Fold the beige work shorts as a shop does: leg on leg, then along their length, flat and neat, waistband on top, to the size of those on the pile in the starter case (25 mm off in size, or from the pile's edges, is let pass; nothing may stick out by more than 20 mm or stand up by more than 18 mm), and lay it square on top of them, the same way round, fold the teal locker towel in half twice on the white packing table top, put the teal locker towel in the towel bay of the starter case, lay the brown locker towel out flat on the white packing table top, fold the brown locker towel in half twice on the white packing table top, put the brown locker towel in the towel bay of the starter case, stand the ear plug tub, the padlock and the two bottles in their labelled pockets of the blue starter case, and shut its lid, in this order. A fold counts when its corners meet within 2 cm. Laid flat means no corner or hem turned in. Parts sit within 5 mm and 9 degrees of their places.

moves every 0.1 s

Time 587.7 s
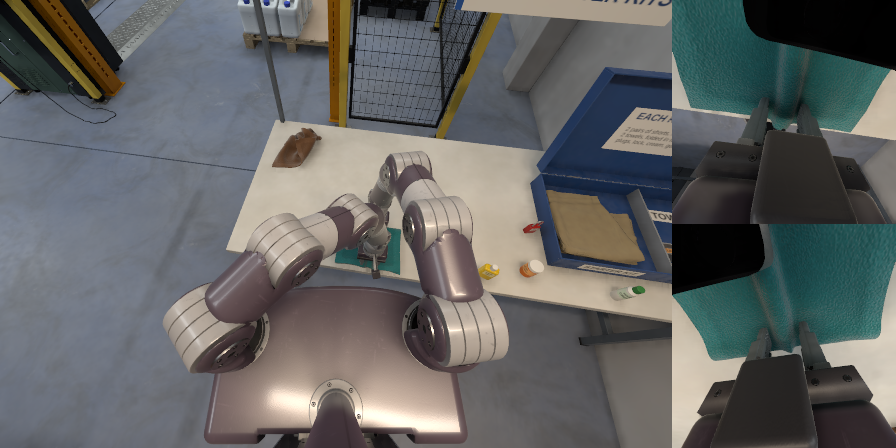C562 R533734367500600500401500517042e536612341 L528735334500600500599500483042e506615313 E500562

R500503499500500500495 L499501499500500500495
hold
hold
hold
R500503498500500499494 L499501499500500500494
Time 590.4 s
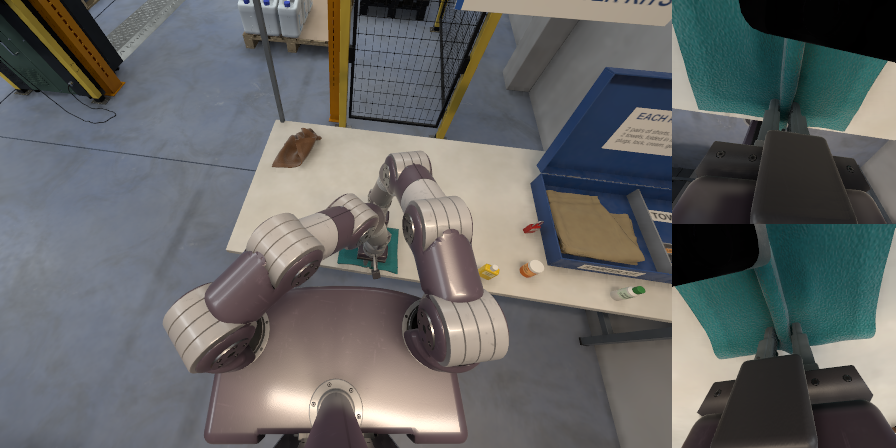C562 R533734367500600501401500517019e536612340 L528735334500600501599500483016e506615313 E500562

R500502499499500500490 L499501499
hold
R500502499500500500505
hold
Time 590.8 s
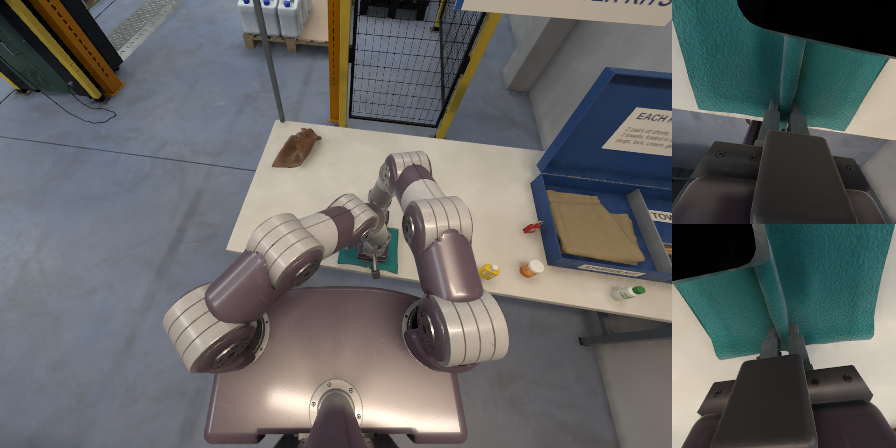C562 R533734367500600500401500517018e536612341 L528735334500600501599500483016e506615313 E500562

hold
hold
R500502498500500500492 L499501499500500500494
hold
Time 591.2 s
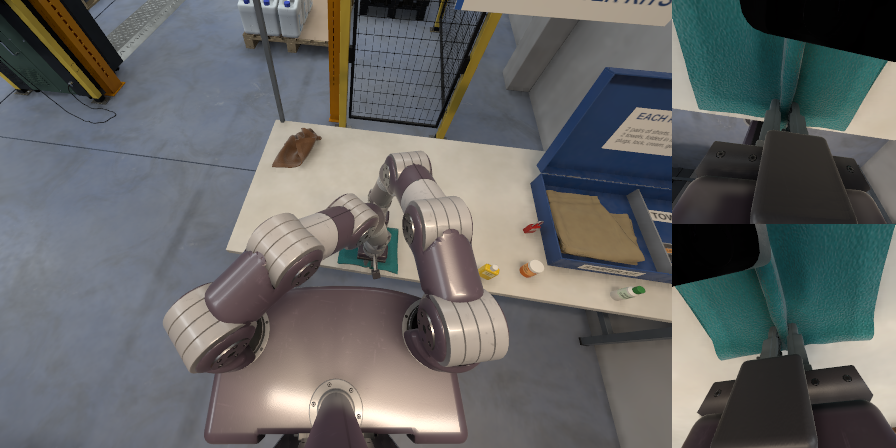C562 R533734367500600500401500517014e536612340 L528735334500600501599500483014e506615313 E500562

hold
hold
R500502499500500500493 L499501499500500500493
hold
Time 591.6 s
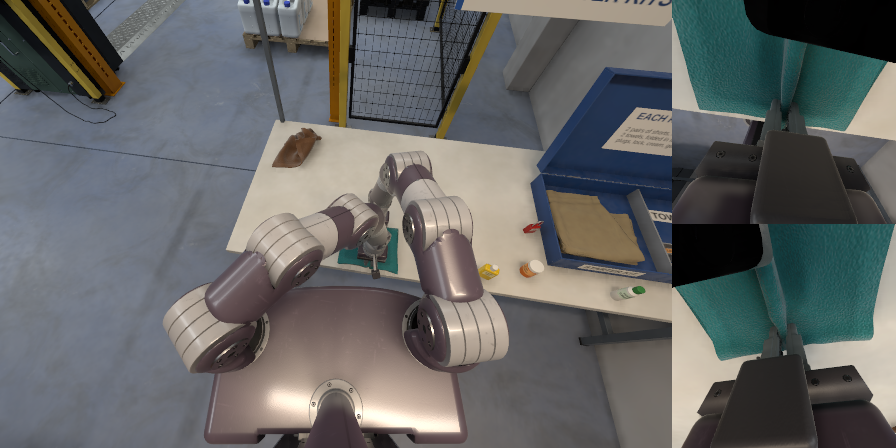C562 R533734367500600500401500517012e537612340 L528735334500600501599500483012e506614313 E500562

R500502498500500499494 L499501499500500500494
R500502499500500499494 L499501499499500500494
R500502499499499500494 L499501499499500500494
L500501499500500500500
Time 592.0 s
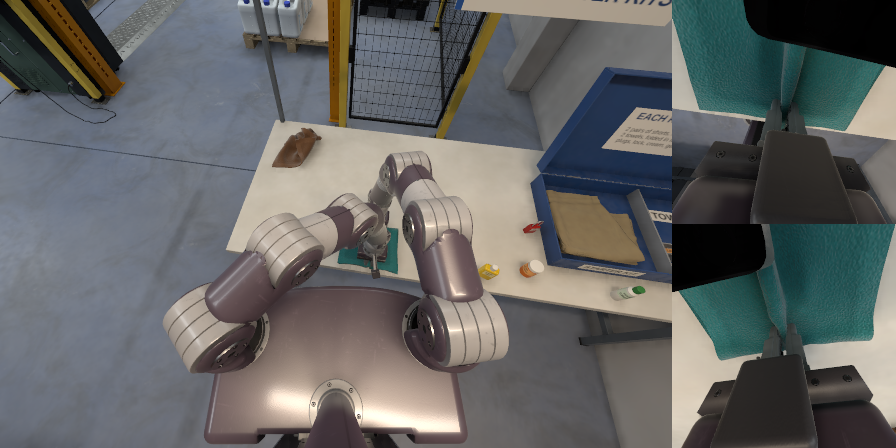C562 R533734367500600500401500517011e536612341 L528735334500600500599500483012e505615313 E500562

hold
hold
L499501499
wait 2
R500495498 L499495499
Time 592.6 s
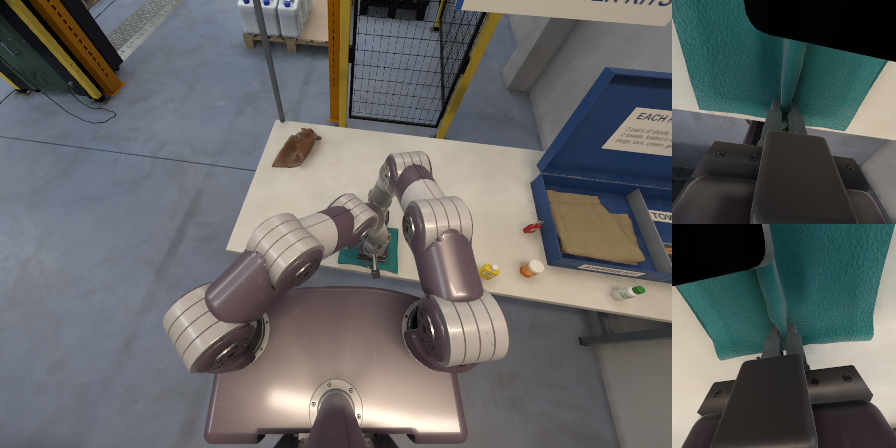C562 R533734367500600500401500517011e536612341 L528735334500600500599500483012e505615313 E500562

R500489498 L499488499
R500484499 L499484499
R499481499 L499482498
R499479499 L499479498
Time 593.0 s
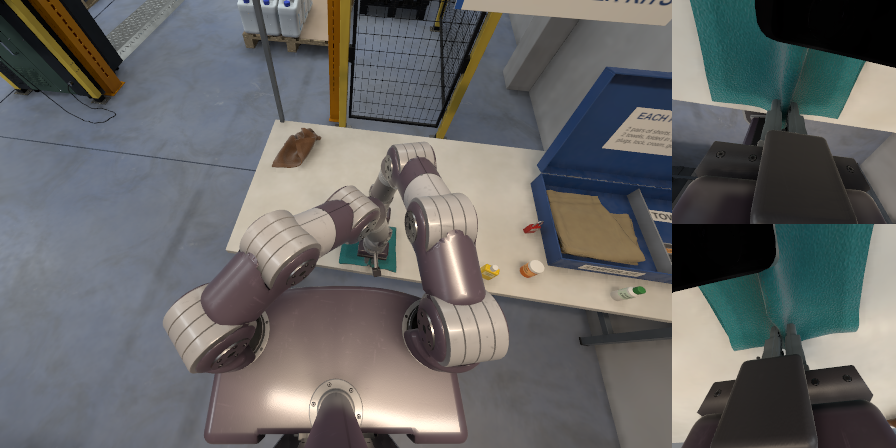C562 R533727366500600500401500517010e536606340 L528728333501600501599500483012e505608312 E500562

R499478499 L499478498
R499476499 L499477498
R499474499 L499475499
R499471500 L499471499
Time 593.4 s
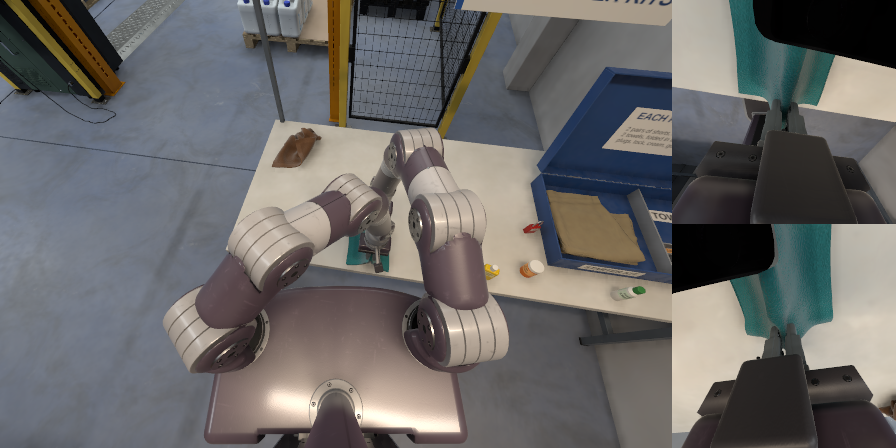C562 R533716366500600500401500517010e536596339 L528717333501600501599500483012e505598312 E500562

R499469500 L499469499
R499470500 L499471498
R499474499500501499500 L498475498
R499481499500504499500 L497482499500504500500
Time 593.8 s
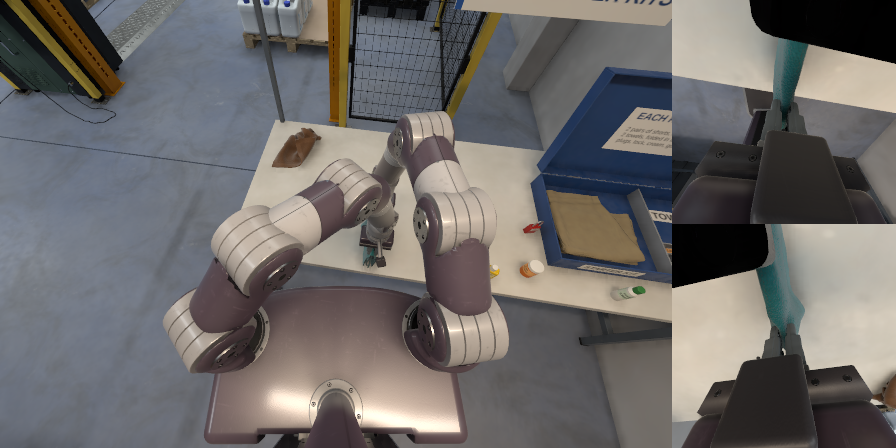C562 R533705367500600500402500518010e536585337 L528705333501600501598499482012e503587310 E500562

R499488499500507499500 L496489499499508500500
R499492498500510499500 L492492499499510499500
R499492496500511498500 L488493499499510499500
R499493494499511498500 L484494498500511499500
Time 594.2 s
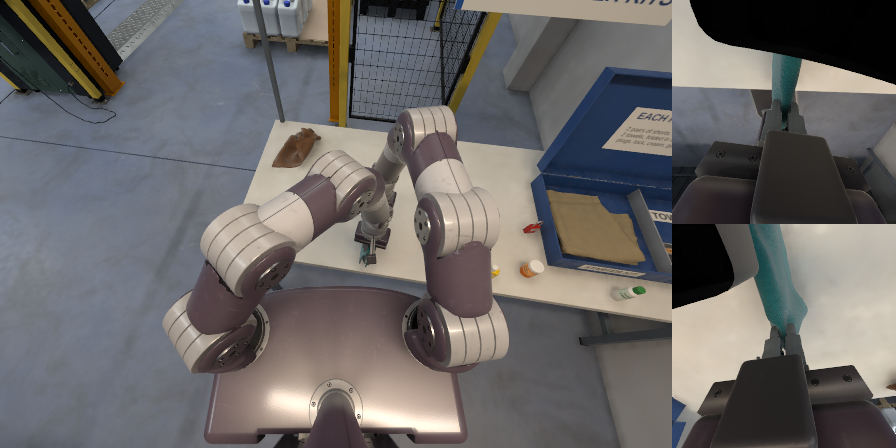C562 R533701365502600499405502532010e536581335 L524702333502600499595498468012e500583310 E500562

R499494492499512498500 L482494498500512499500
R499495492499512498500 L481495498499511499500
R499496492500512498500 L481496498499511499500
R498497491499512498500 L481497498499512499500
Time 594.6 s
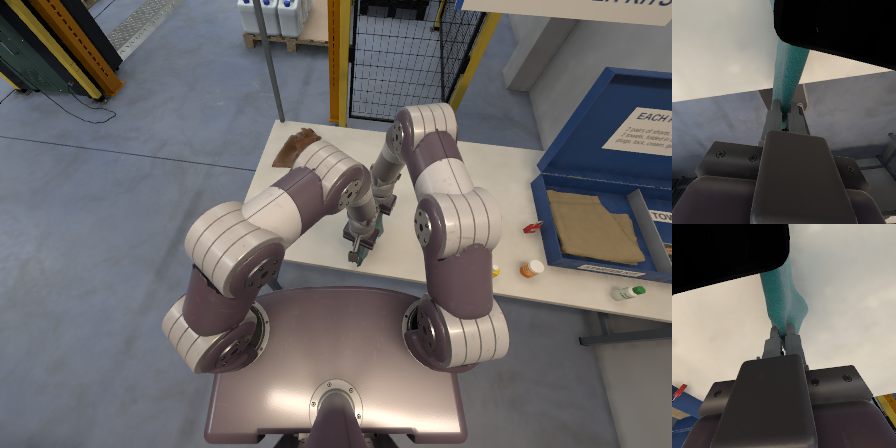C562 R533700362504600498413505549010e535579334 L516700333504600498587495451011e495579312 E500562

R498497491499512498500 L483497498499512498500
R497497491499512498500 L484498498499512498500
R496497490498512498500 L483498497498513499500
R496498489498512498500 L483498497498513499500
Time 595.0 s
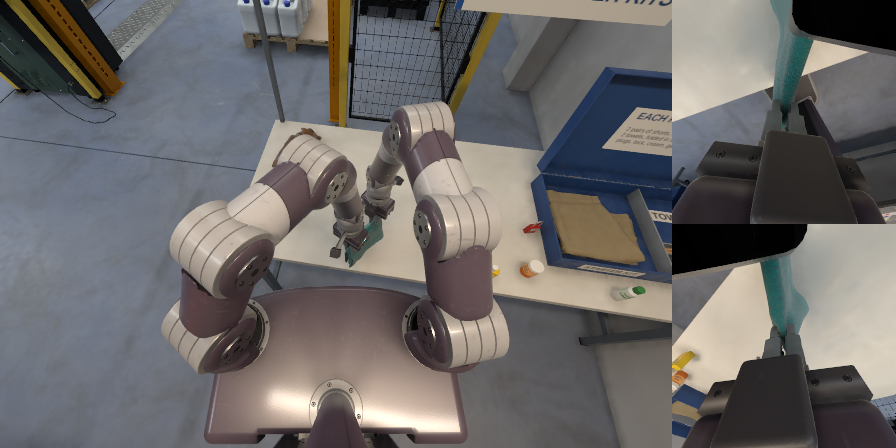C562 R531699358506600494424508564010e533578333 L509699332507600495576492436011e490578313 E500562

R496498488498512498500 L483499498498512499500
R495498488498512498500 L483499498498512499500
R494498488498512497500 L484498497498512499500
R494498487498512497500 L484498497498512499500
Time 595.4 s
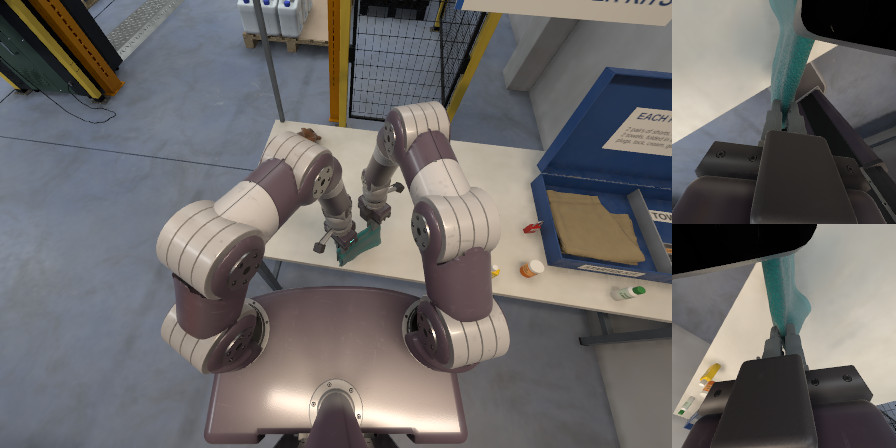C562 R529698353508599490438513577009e531577332 L503699332508599490563488423011e484577315 E500562

R494498486498512498500 L484499497498513499500
R494499486498512498500 L485499498498513499500
R495499486498512498500 L486499498497512499500
R495499487498512498500 L486499498497511499500
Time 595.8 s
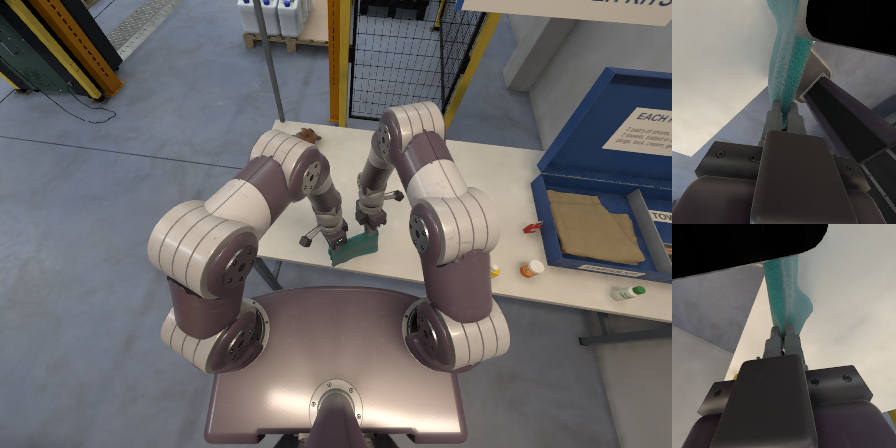C562 R527698348508599486453516587008e528577331 L497699332508599485546483413011e480577316 E500562

R495498487497512499500 L487499498497511500500
R494498486497512499500 L487499498497511500500
R494499486497511499500 L487499498497511500500
R495499485497511499500 L487499497497511500500
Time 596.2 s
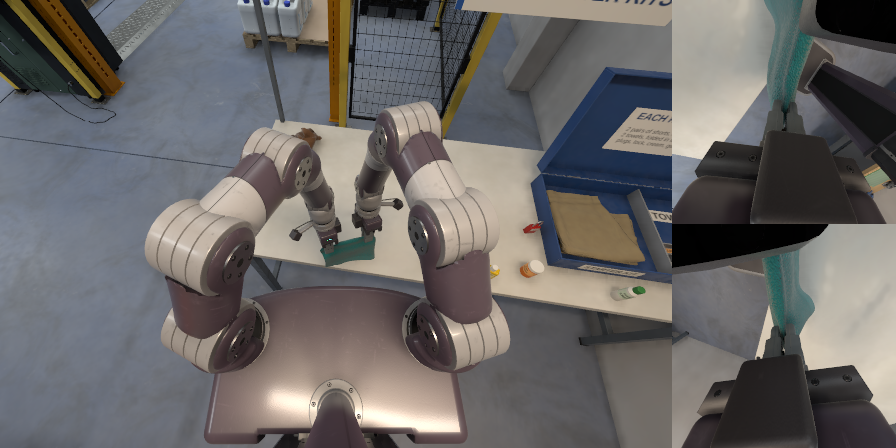C562 R523698342506598480469521593008e527576330 L492698331507598480531479407009e477578318 E500562

R495499485497511498500 L488499498497511500500
R495499485496511498500 L489499498497511500500
R495499485496510499500 L489499498498511500500
R496499486497510499500 L490499497498510501500
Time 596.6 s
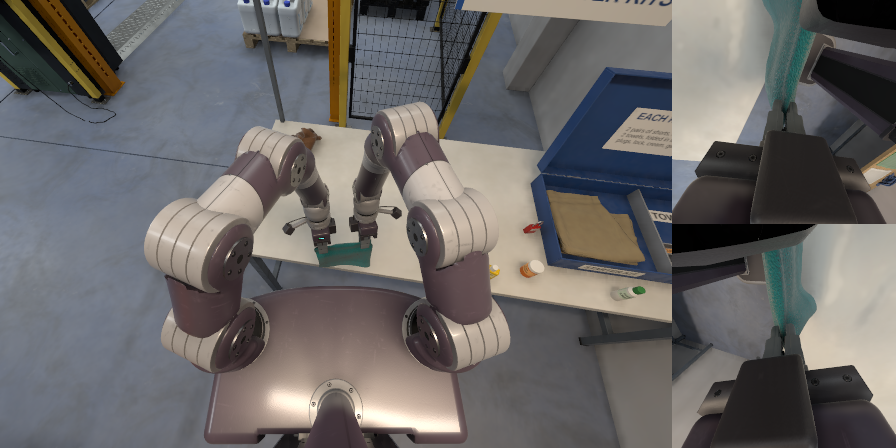C562 R521697336503597475484525595008e525576330 L488698331505597475515475404008e474578319 E500562

R496499485497510498500 L491500497497510501500
R496500485497509499500 L492500496497510501500
R497500485496509499500 L492499496497509501500
R497500485496508499500 L493499496497508501500
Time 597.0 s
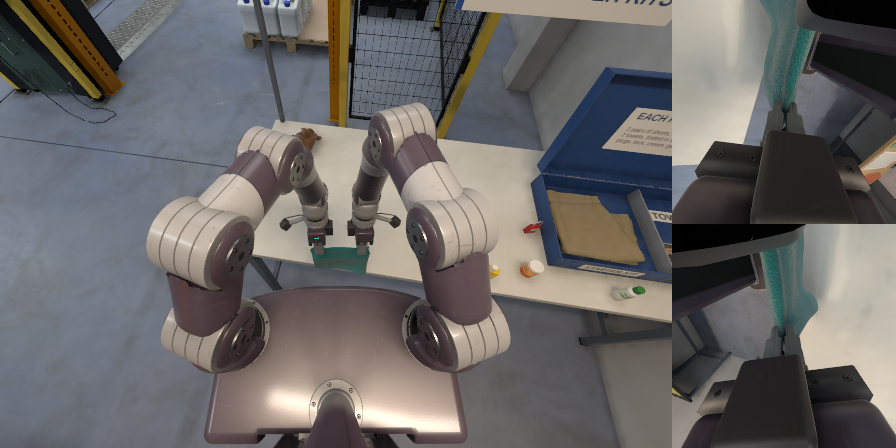C562 R518697331500596470498530596008e524576329 L485698330501595470502470405008e474579320 E500562

R497500485496507499500 L493500495497508501500
R497500485496507500500 L493500495497508501500
R498500485497507500500 L494500495497507502500
R499500485497507499500 L495500496497506502500
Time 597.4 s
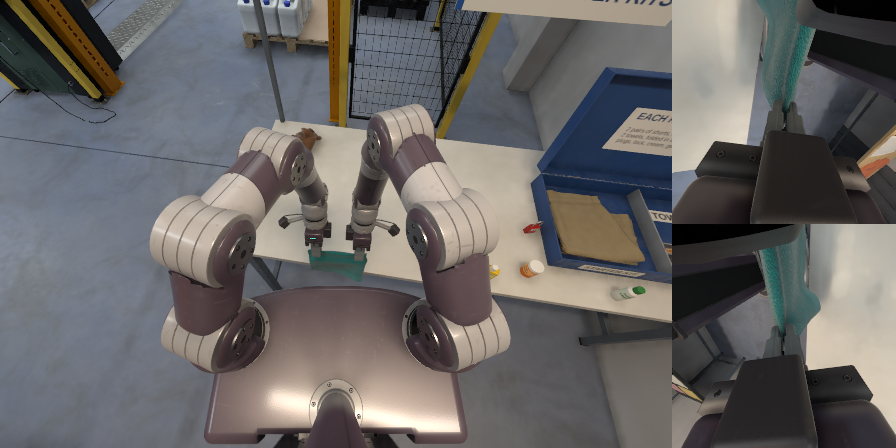C562 R516698325496594467508533594008e524576329 L483698328498594466492466406008e474580321 E500562

R499500486496506499500 L496500496498507501500
R499500487496505500500 L495500496498506501500
R499500488497504499500 L496500496498505501500
R500500492 L497500498
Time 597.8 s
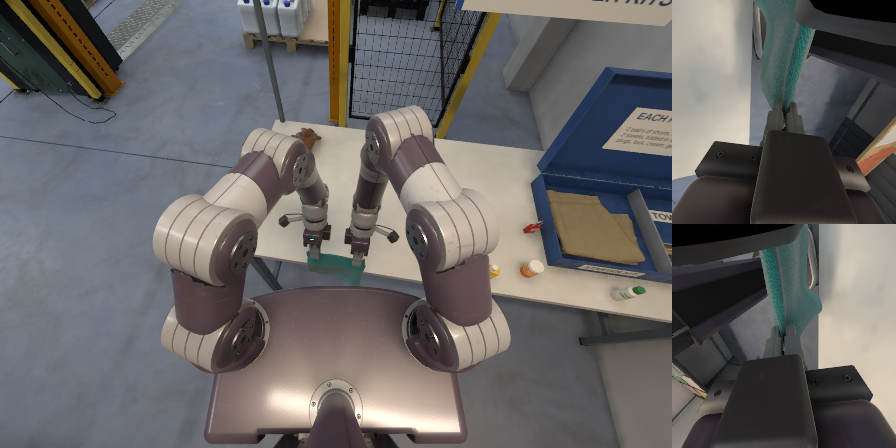C562 R515698321494593464515537592008e523576328 L482699326495593463485463409008e474581322 E500562

R502500495499501499500
hold
hold
hold
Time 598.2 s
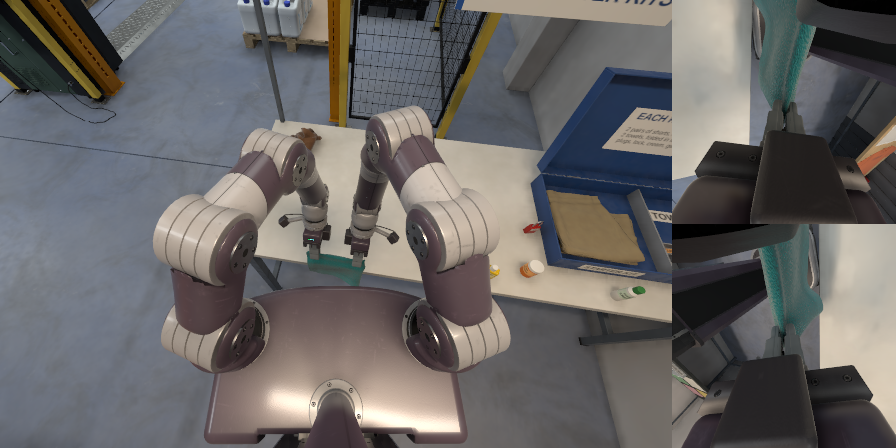C562 R515698321493593464516537592008e523576328 L482699326495593463485463409008e474581322 E500562

hold
hold
hold
hold
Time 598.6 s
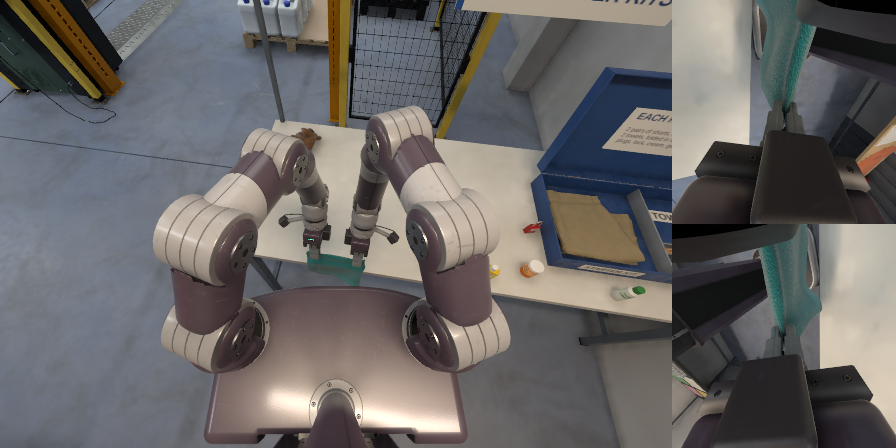C562 R515698321493593464516537592008e523576328 L482699326495593463485463409008e474581322 E500562

hold
hold
hold
hold
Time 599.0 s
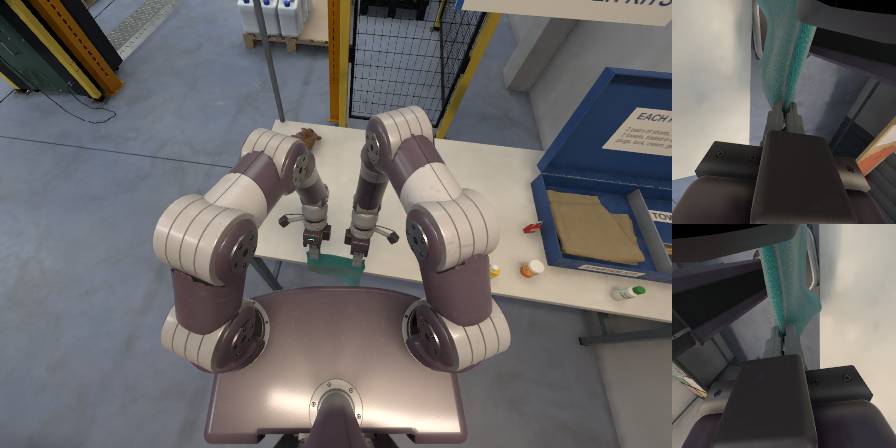C562 R515698321493593464516537592008e523576328 L482699326495593463485463409008e474581322 E500562

hold
hold
R501503493498499500500 L498502497499501502500
R500507490497499500500 L498506493498501502500
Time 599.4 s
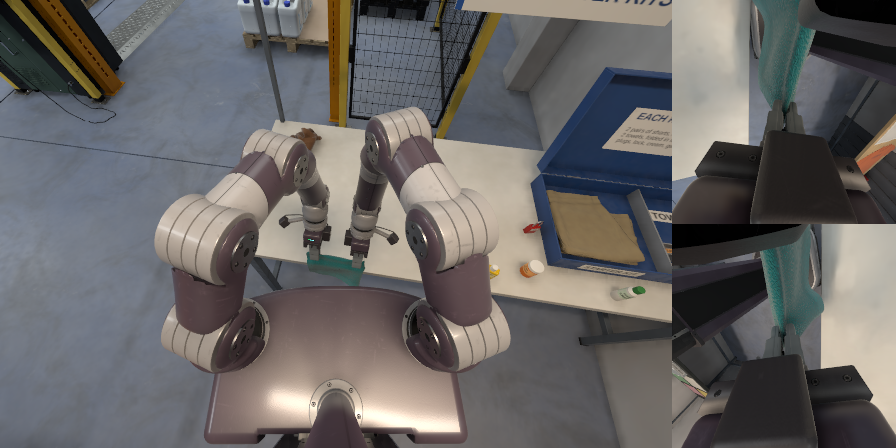C562 R514699320493592463515538591008e523577328 L482700325494592462484461409008e475582322 E500562

R500509489496500499500 L498509491498500502500
R500510488496500499500 L498510491498500501500
R499511489496500500500 L498511492497500501500
R499513491496500501500 L499513493496500501500
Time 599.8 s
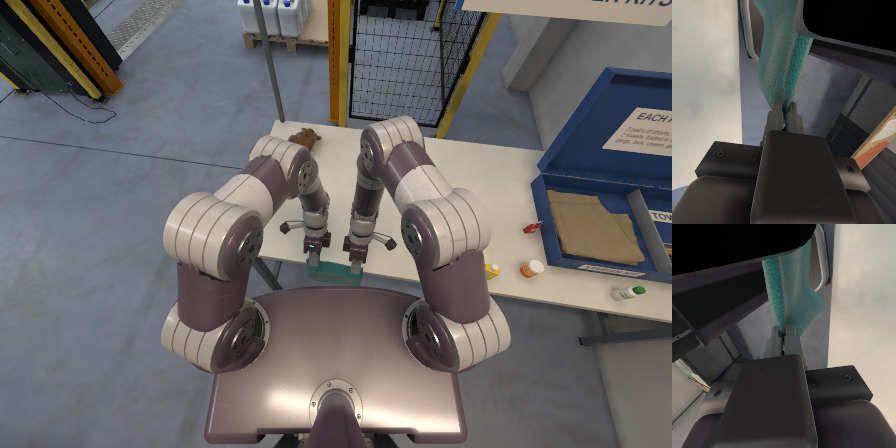C562 R513704317493590458516543589008e522582330 L481705322494590457485457411008e476586323 E500562

R501515494496500500500 L500515496
R501517496 L500517499499500501500
R501520497499499500500 L500520500
R501522498 L500521501
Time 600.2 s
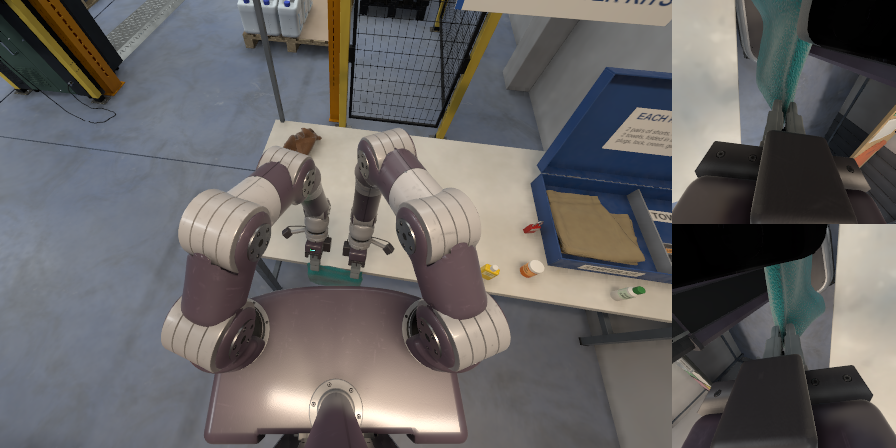C562 R513712316493589455515545588008e521591332 L481713321493589455485455412008e477594325 E500562

R501520499 L500519501
R502517501 L500517503
R503513506501500500500 L501513508502500500500
R503510512502500500500 L502509514503500500500
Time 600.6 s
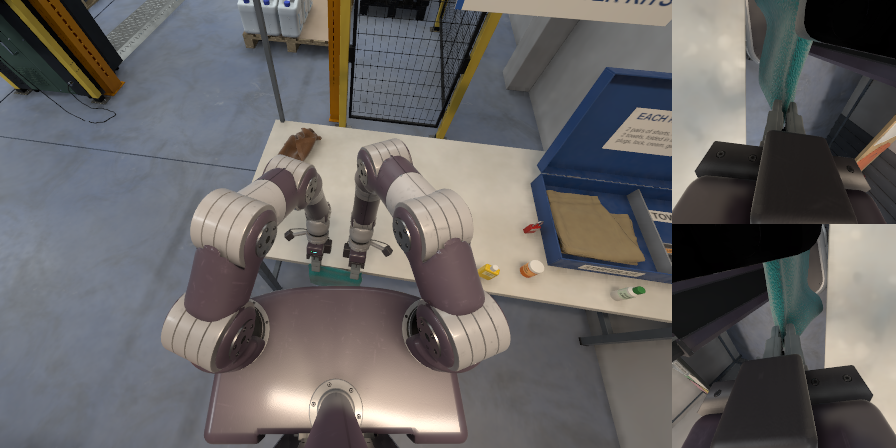C562 R514719318492590456515544588008e522598333 L482720323493590456485456412008e477602327 E500562

R504507518502500499500 L503507520503500500500
R505506523502500499500 L503506525503500500500
R505506525503500499500 L503506527503500500500
R505507524503499499500 L504506527503500500500
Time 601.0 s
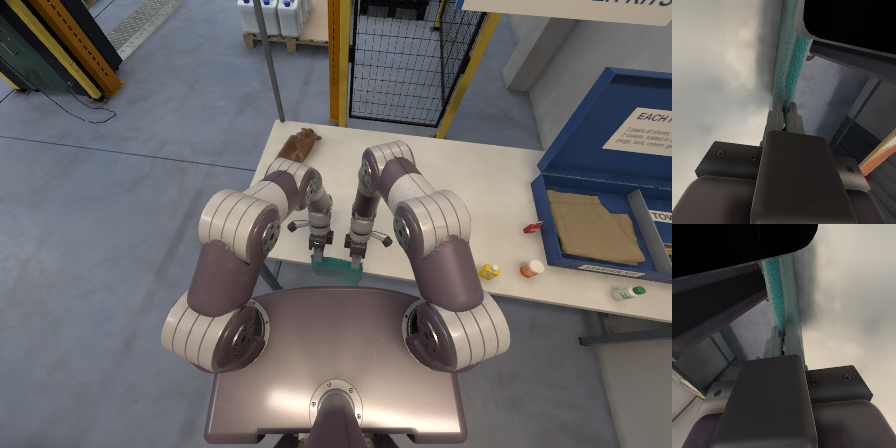C562 R515722329493591460516541590008e524601335 L483723334494591459485459410008e476607329 E500562

R506507522503499499500 L504506525505500500500
R505506521505500499500 L504505523506500500500
R505506520505500499500 L503505523506500500500
R505506521505500499500 L503506522505500500500
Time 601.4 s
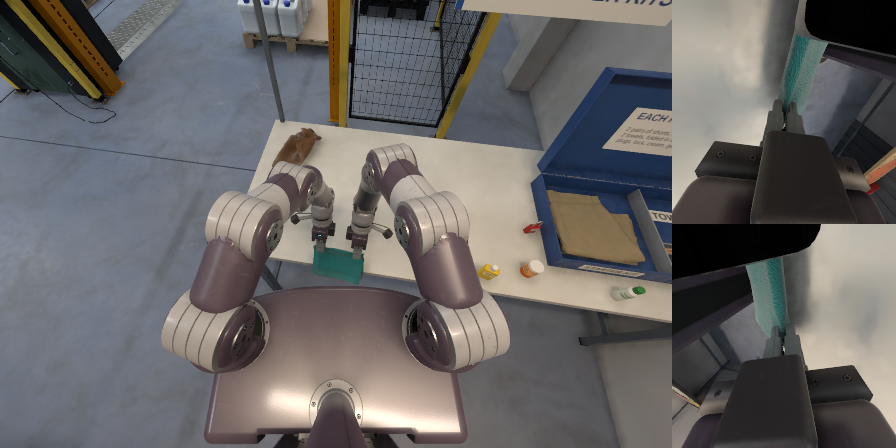C562 R517725338494593465516535592008e526605337 L485726343494593465484464408008e476611331 E500562

R504506520505500499500 L503506522506500500500
R504506519505499499500 L503505522506500500500
R504506519505499499500 L503504522506500499500
R505506519505500498500 L503504521505500499500
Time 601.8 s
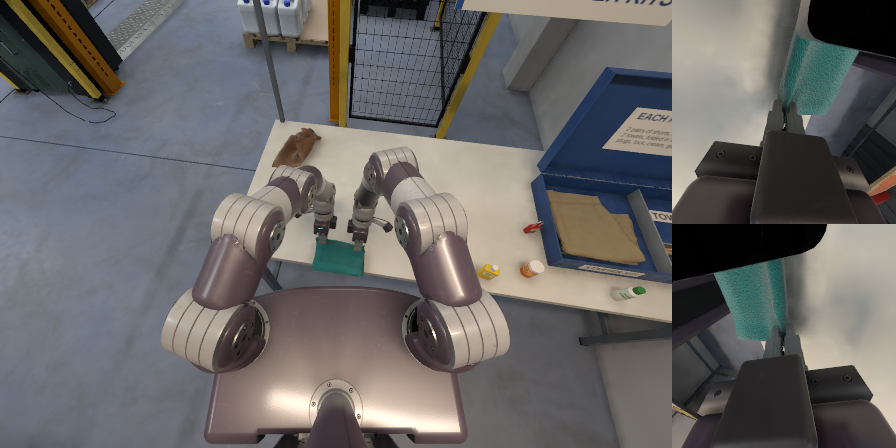C562 R519727347495596471516529594008e528608338 L487728352496596471484471406008e476615332 E500562

R505505518504500498500 L502504519505500500500
R504504517504499499500 L502504519505500500500
R504504515504499499500 L503504518505500500500
R504504514504500499500 L502503516505500500500
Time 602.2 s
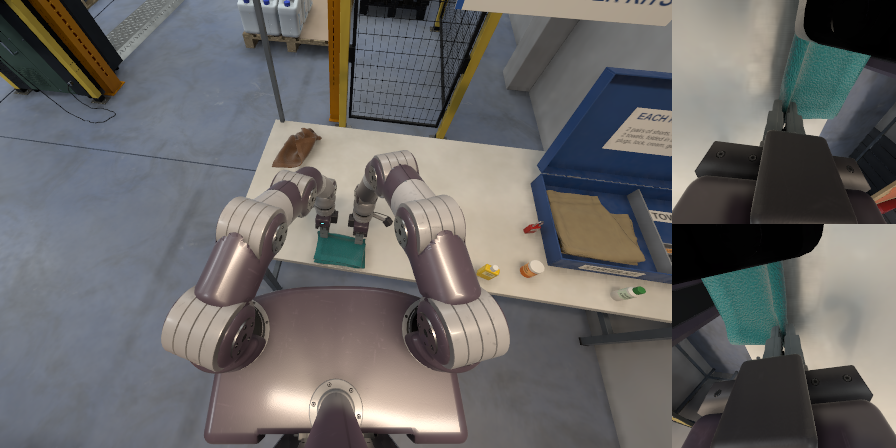C562 R520729355496597476517524596008e529611338 L488730360496597476483475405008e476620332 E500562

R504504513504500499500 L502502515505500500500
R503504512504499499500 L502502514504499500500
R503503510503499499500 L501502512504499500500
R503502509 L501502510
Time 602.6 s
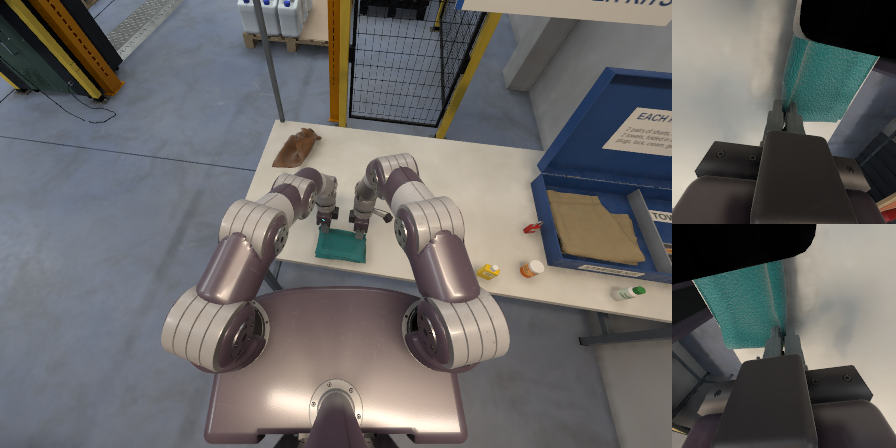C562 R521730361497598480517521596008e530613339 L489732365497598480484480403008e475623333 E500562

R502502504502500499500 L500501507
hold
R501501499501499500500
hold
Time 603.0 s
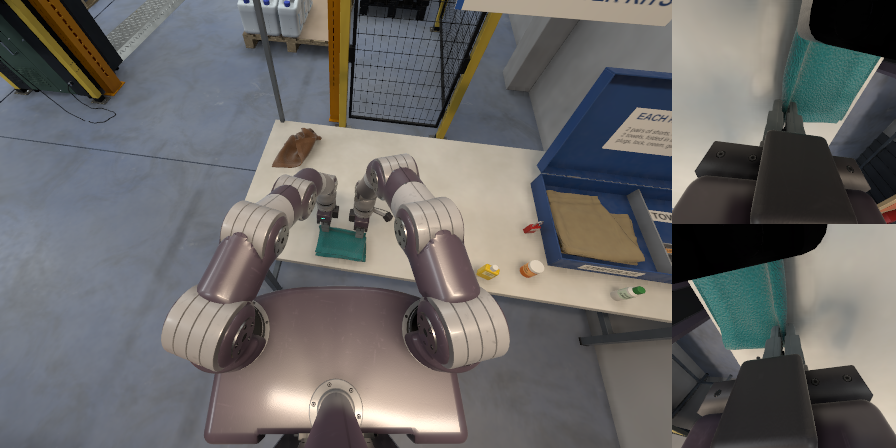C562 R521731361497598480517520597008e530614339 L489732367497598480484480403008e475624333 E500562

hold
R501495497499500500500 L499493498500500501500
R501488494497500500500 L499486496498500501500
R500482490495499500500 L498480493496500501500e502479508
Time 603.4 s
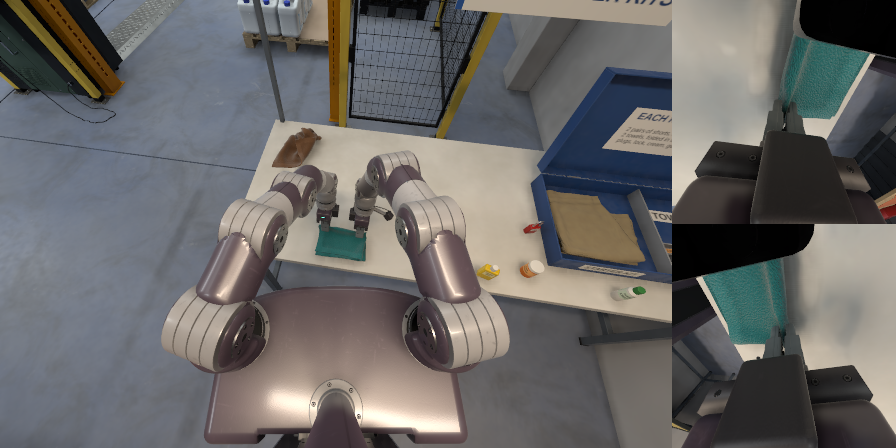C562 R521727360496597477517523596008e530612339 L489728365497597477483477404008e475622333 E500562

R499478487494499501500 L498477489494500502500
R499478484493499501500 L497477486494500502500
R499480483493500501500 L497479485494500502500
R499483484493500501500e501494499 L497482485494500502500e501485505
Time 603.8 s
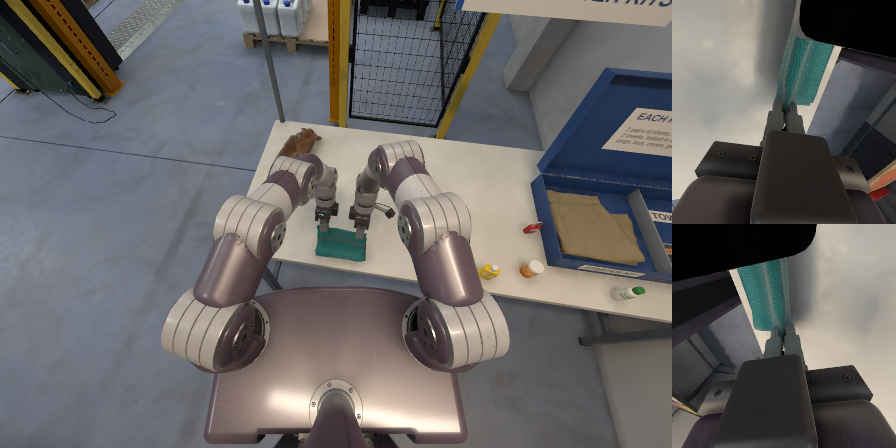C562 R520719354494595469517532593008e530604339 L488720359495595469484468407008e476612335 E500562

R499487486494499500500e501499497 L498487487494500501500e501488505
R500492491 L498492492
hold
hold
hold
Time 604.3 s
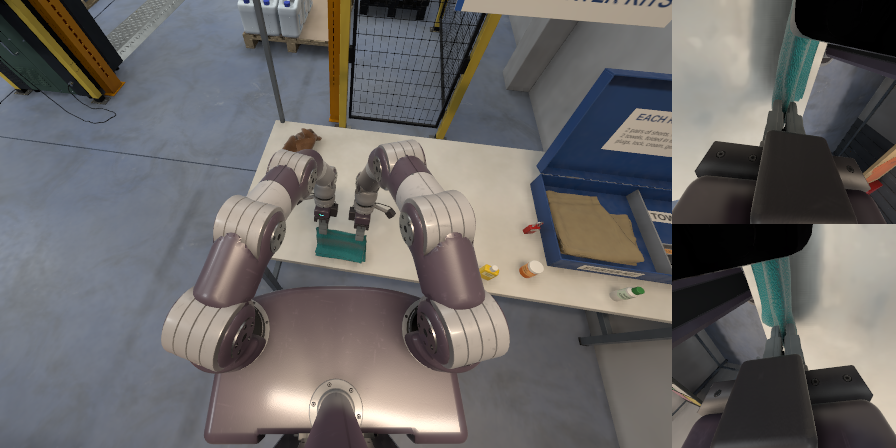C562 R520717352494594466516535592008e530603337 L487718357495593465484464408008e476609336 E500562

hold
R501499497 L499499499500499501500
R500499495 L499499498 B502500499
R500500494499499500500 L499499496 B504501498
R500500494 L499499495 B505501498
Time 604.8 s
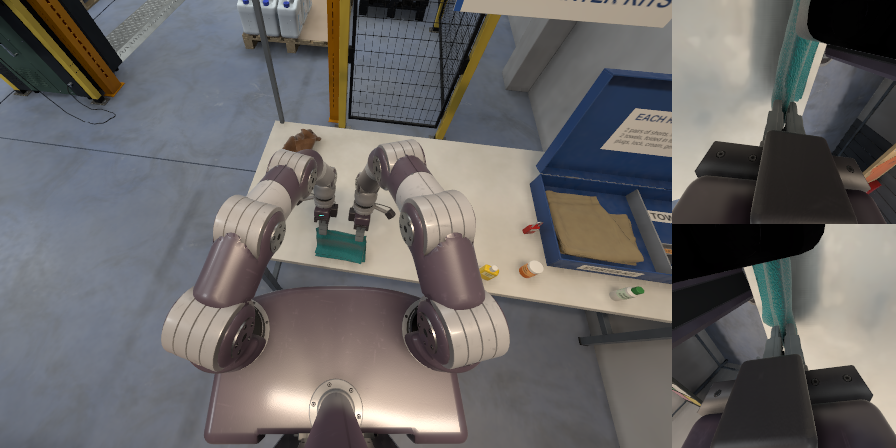C562 R519717351494594466516535592008e530602338 L487718356495593465484464408008e476608337 E500562

R500500493 L498499495 B506501497
R499499492499499500500 L498499493500499501500 B507501496
R499499490499498500500 L498499491 B508502496
R500499489 L498499489500499501500 B509502495
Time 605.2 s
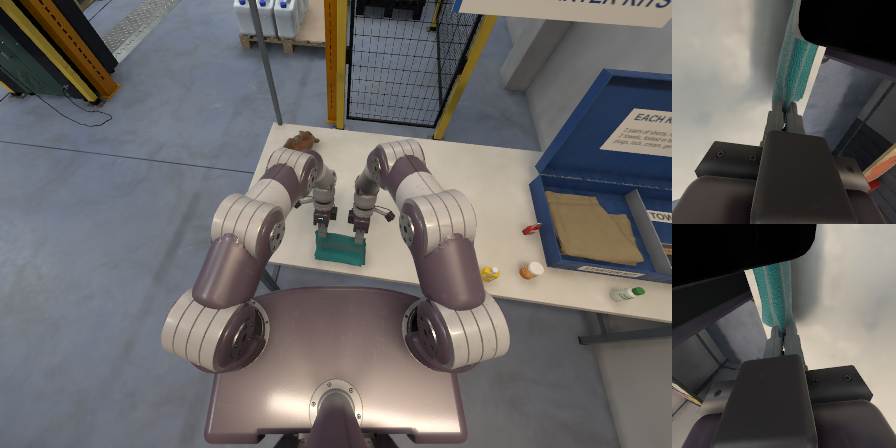C562 R519717348494594465515535592008e529601337 L486718353495593465485464408008e476606336 E500562

R499499488 L497499489500498500500 B510502494
R499500488500498500500 L497499488 B512502494
R499500486 L498499487500499501500 B513502494
R499500486499498500500 L498499486500499501500 B513502493
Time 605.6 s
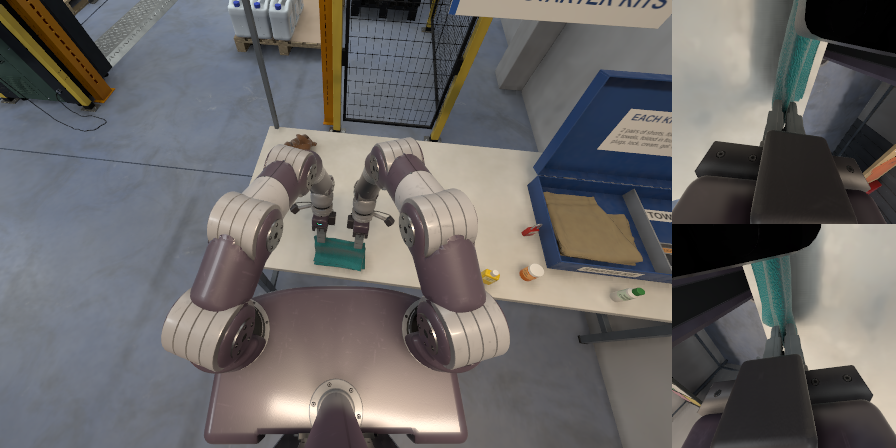C562 R518717344495594466513535593008e528600336 L486718348495593465487464408008e477603335 E500562

R499499485499498500500 L497499485500498500500 B514503493
R499499484499498500500 L497499483 B515503493
R498499483499497500500 L497499484500498501500 B515503492
R499500483 L497499484500498501500 B515503492
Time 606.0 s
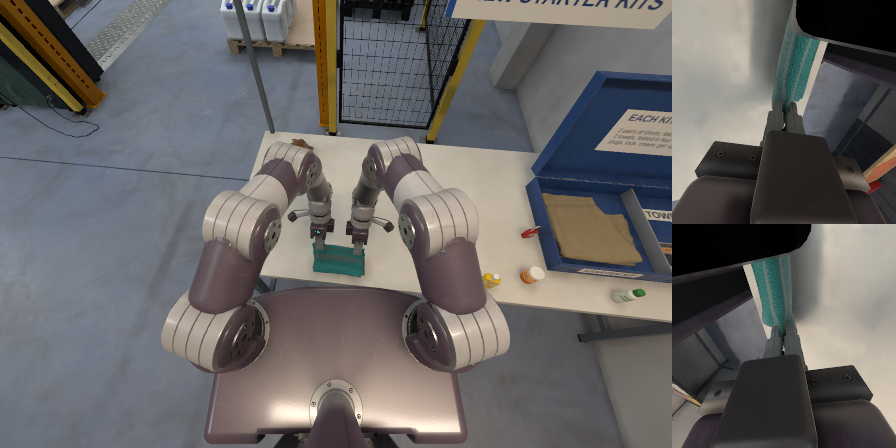C562 R517717338496594465511535593008e526598334 L485718341496593465489464407008e477600334 E500562

R499499483499498499500 L498499483500498501500 B516503492
R499499483499498499500 L498499482500498500500 B517503492
R499499483499498500500 L497500482500498500500 B516503491
R499499483500498500500 L497499483500498501500 B516503491
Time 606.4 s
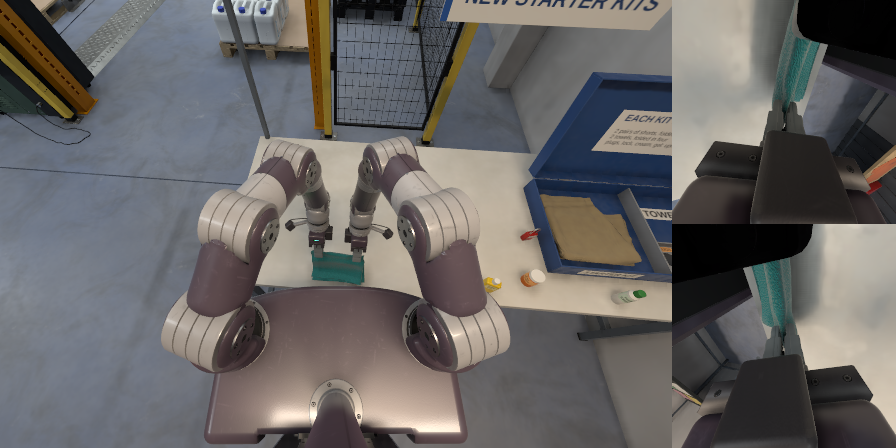C562 R516717331497594465509535593008e524596333 L483718333498594465492465407008e477598332 E500562

R499500482500497500500 L498499482500498501500 B516503492
R499499482 L499499482500498500500 B516503492
R500499483499498500500 L498499482499498500500 B516503492
R500499484499498500500 L499499483 B516502492
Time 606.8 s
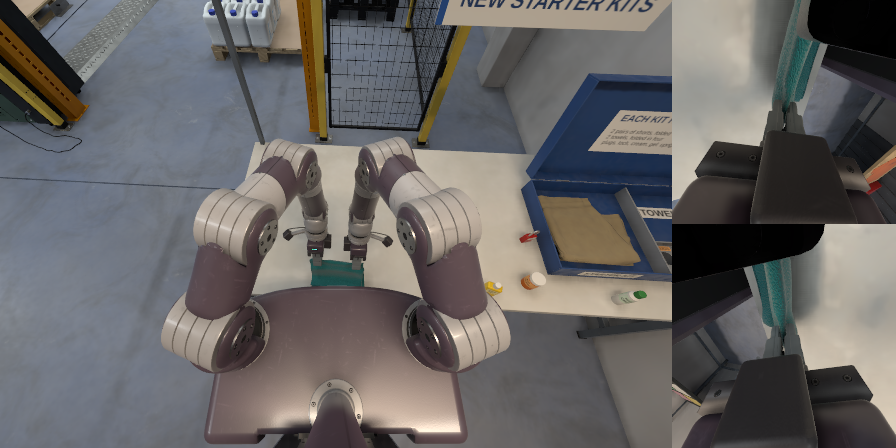C562 R515717325498594465506535593008e522595331 L483717326498593465494464407008e477596331 E500562

R500500484499498500500 L499500484500498501500 B515502492
R500500484499498500500 L499500485 B514503493
R500499485499498500500 L499499485500498500500 B514503493
R499499486499498500500 L499499486 B513502493
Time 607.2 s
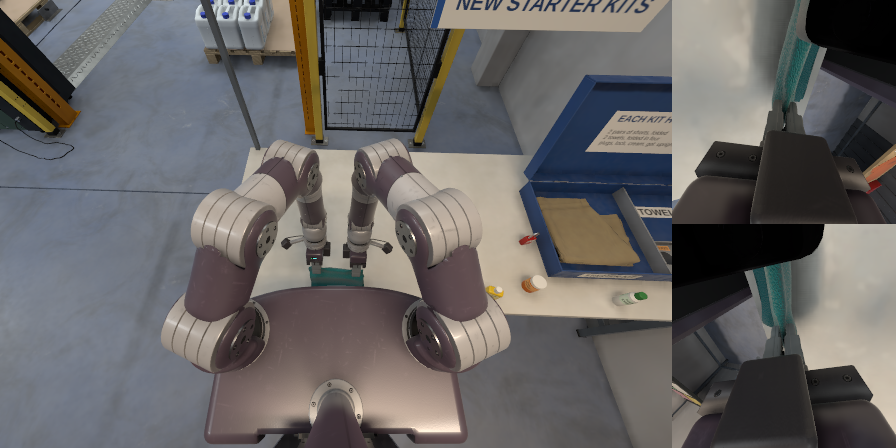C562 R515717319499594465504535593008e520594329 L482718320499594465496465407008e478595329 E500562

R500499488500498500500 L499499487 B511502494
R501499488500498500500 L500499488500499501500 B510502495
R500499488 L500499488500498501500 B510502495
R500500490499499500500 L499500490 B509502495
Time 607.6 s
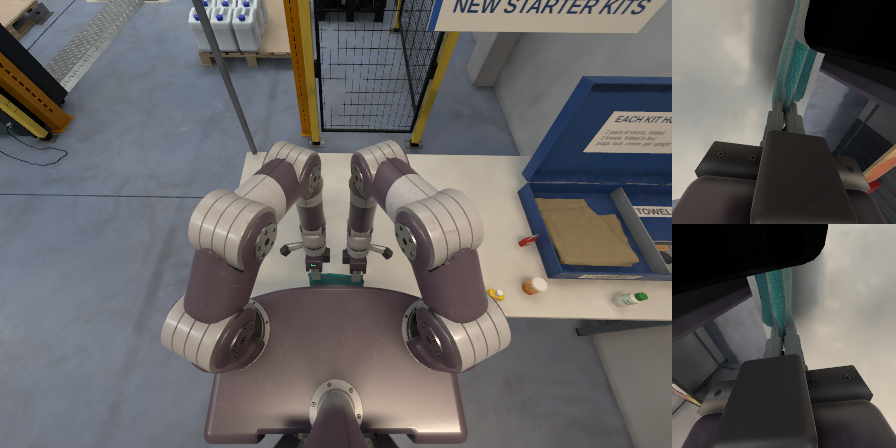C562 R514717314499594465502535594008e518594327 L482717315499594465498465406008e479594328 E500562

R500500492499499500500 L499500492 B508501496
R500499493 L500499493 B506501497
R501499494500499500500 L500499494499499500500 B505501498
R501499495 L500499495 B504501498
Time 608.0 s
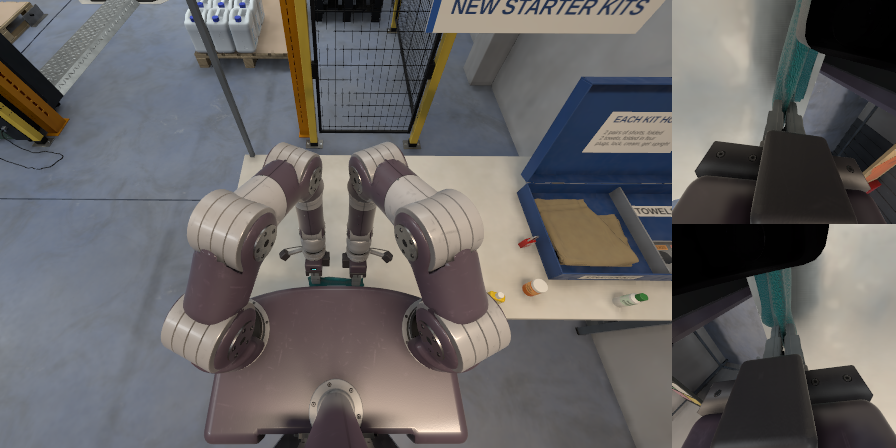C562 R514717312499594465501535594008e517594326 L482718312499593464499464407008e479594326 E500562

R500499496 L499499497
L499499498500500500500
hold
hold
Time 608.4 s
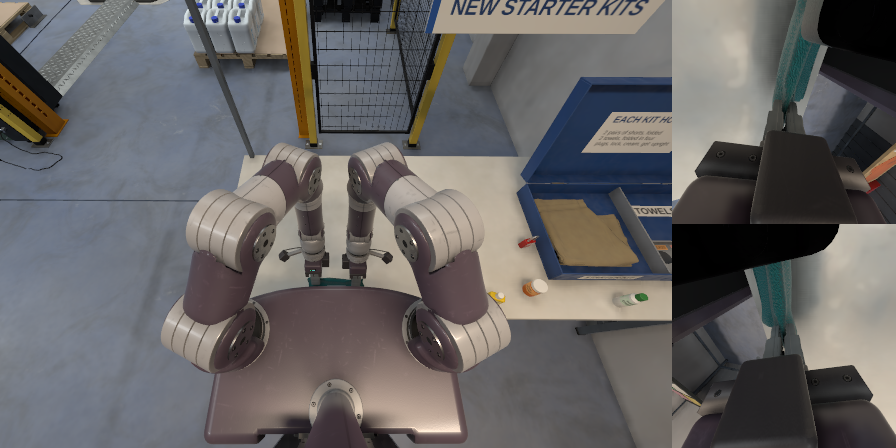C562 R514717311499594465501535594008e517594326 L482717311500593464500464407008e479594326 E500562

hold
hold
R500498498499500500500 L500498498499500500500
R500496496497500500500 L500496497497500500500
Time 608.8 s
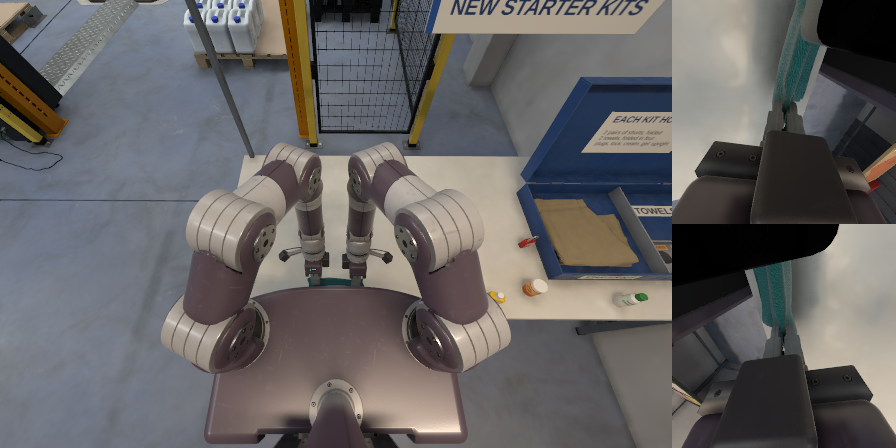C562 R514717311499593464501536593008e517594326 L482717311500593464500464407008e479594326 E500562

R500495495495500500500 L499495496495500500500
R501495495495500500500 L499496495495500500500
R501496496494500500500 L500496495495500501500
R500496495494500500500 L500495496494501501500
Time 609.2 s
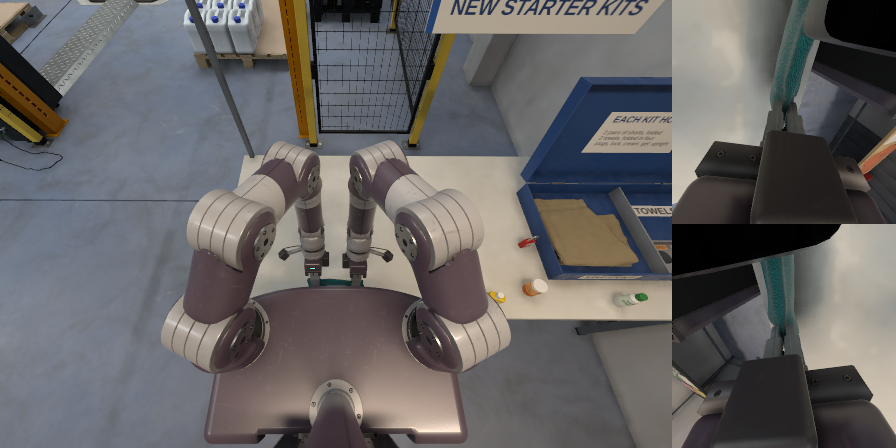C562 R514715310499591458501542591008e518594327 L482716310500591458500458409008e479594328 E500562

R500496495493500499500 L499496496493501500500
R501496495493500499500 L499497495493500500500
R500497496493500500500 L500497496493500500500
R500497496492500500500 L500497497492500500500
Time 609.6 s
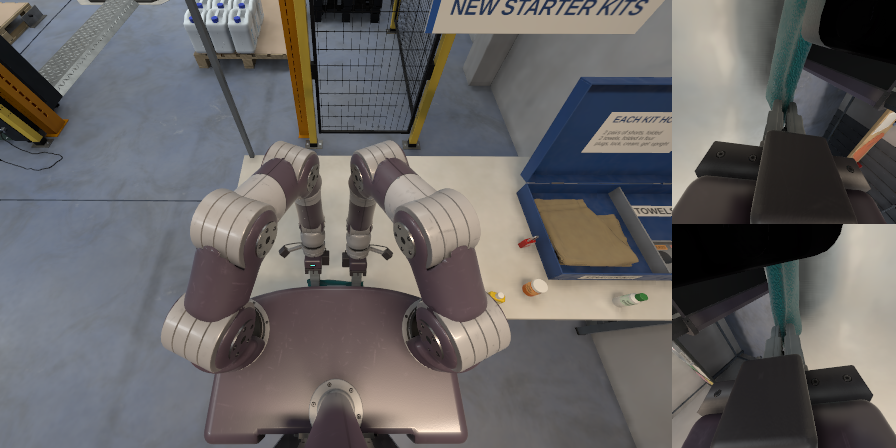C562 R514714308499586449501551586008e518595329 L482714308500586449499449414008e478596329 E500562

R500498497491500500500 L500498497492500500500
R501499498492500500500 L500499498492501500500
R501500499492500500500 L499501499492501500500
R500501499491500500500 L499502499492500501500
